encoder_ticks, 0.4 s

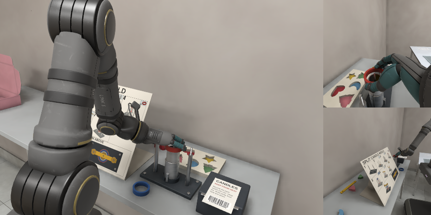R joints 3 14 13 136 88 -63 24, 447 -109 943, 71 -30 -63, -29 -95 12, 50, tips 13 8 105, 18 67 105, 4 73 106. Torso joints 526. Base. Camera -195 -219 1313, 91 22 -36, 26 -96 7
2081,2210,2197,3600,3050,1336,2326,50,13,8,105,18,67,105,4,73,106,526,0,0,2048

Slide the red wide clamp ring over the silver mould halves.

2071,2305,2185,3594,2989,1316,2430,35,13,20,104,17,64,105,5,64,104,526,0,0,2048
